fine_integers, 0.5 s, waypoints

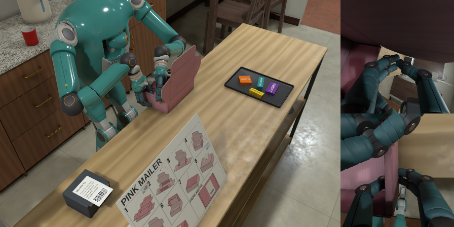R 440 -117 22, 33 13 -93, 5 -99 -12, 6, tips 0 -16 144, 12 8 145, -12 8 145. L 522 -140 104, 51 -75 -43, 25 -35 90, 0, tips 0 5 145, 12 -3 146, -12 -5 146. Base. Camera 1178 -984 995, -43 60 -68, 81 58 0
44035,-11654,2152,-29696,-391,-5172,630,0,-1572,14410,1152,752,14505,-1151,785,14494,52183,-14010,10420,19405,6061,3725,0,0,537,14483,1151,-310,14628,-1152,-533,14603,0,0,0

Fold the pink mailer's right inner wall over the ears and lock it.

44068,-11788,2291,-29687,-395,-5172,0,0,-334,13832,1151,-290,14023,-1152,-164,14114,52184,-14008,10417,19405,6061,3725,0,0,386,14428,1152,-218,14594,-1151,-433,14545,0,-14,0
